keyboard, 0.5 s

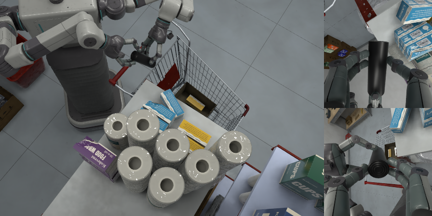R -43 1121 638, 69 72 8, -50 55 -67, 38, tips 0 -28 146, 12 27 147, -12 26 147. L 16 1167 651, -34 70 -63, 52 -42 -74, 34, tips 0 25 145, 12 -25 146, -12 -27 146. Camera 2592, 6 94 34, 100 -6 0

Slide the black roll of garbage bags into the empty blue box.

R> s1 x18 thumb 0 31 -13 index 0 -24 -8 middle 0 -21 -8 L> x15 thumb 0 1 1 index 0 0 -1
